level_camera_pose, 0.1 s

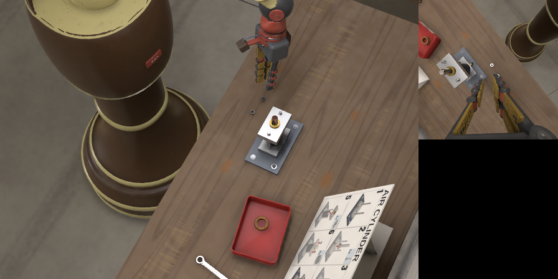R 30 1616 945, -9 98 -17, -42 11 90, 21. Camera 1767, -7 90 43, 100 8 0
R507904486491598483458511590021

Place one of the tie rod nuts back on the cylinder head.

R507918491499600497470503595021
